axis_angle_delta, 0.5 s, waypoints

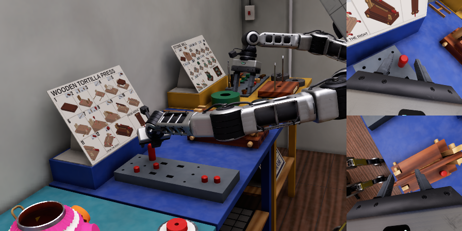R 520 -44 232, 0 34 -94, 100 0 0, 56. L 668 352 113, 66 -39 -64, -51 -86 0, 56. Base. Camera -281 1175 643, 67 -67 -33, -73 -68 -9

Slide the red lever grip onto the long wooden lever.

right position: 0.0 0.0 0.0
left position: 1.4 -0.9 -3.6; rotation: 0.02 -0.06 1.00 0.5
base: 0.0 0.0 0.0
